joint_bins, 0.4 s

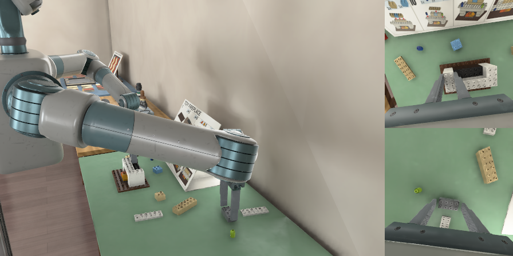R joints 75 39 -96 95 -104 76 -109, 612 -225 29, 0 0 -100, 23 97 0, 79. L joints 89 53 -117 127 71 -69 69, 452 265 64, 0 0 -100, -17 -99 0, 30. Torso joints 723. Base. Camera 19 -996 675, 47 81 -34, 86 -50 0

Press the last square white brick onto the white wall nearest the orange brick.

127 129 128 129 127 127 129 78 128 128 128 128 128 127 128 80 128 128 128 128
